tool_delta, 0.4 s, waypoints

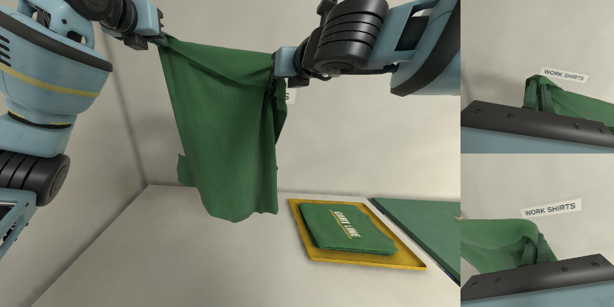R 133 -27 466, -15 14 98, 99 0 15, 4. L -184 -106 491, 16 12 98, 99 0 -16, 6. Base. Head 3 24. Camera 677, 0 41 91, 100 0 0

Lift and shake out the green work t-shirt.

R549516502500500500496 L487494499490498501501
